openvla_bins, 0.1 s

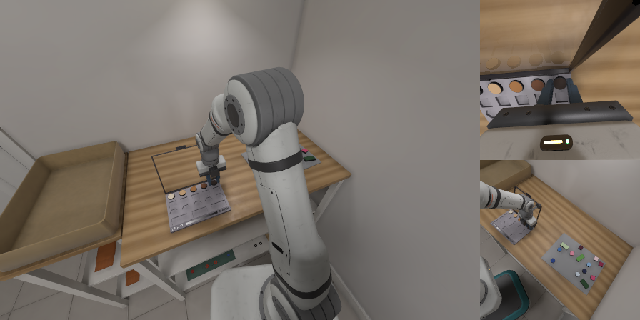R -115 93 753, -1 72 69, 92 -26 29, 27. Base. Camera 1408, 0 -73 -69

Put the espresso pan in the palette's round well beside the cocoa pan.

128 128 128 128 128 128 85 128 128 128
